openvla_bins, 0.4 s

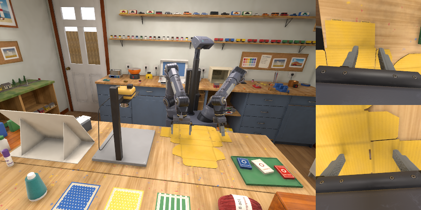R 159 190 1096, 0 95 30, -99 -4 11, 110. L 429 185 1065, 18 96 19, -15 22 -97, 45. Base. Camera 627, 3 -92 -39

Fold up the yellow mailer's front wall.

149 129 152 129 127 133 255 109 95 180 110 121 151 255 128 128 128
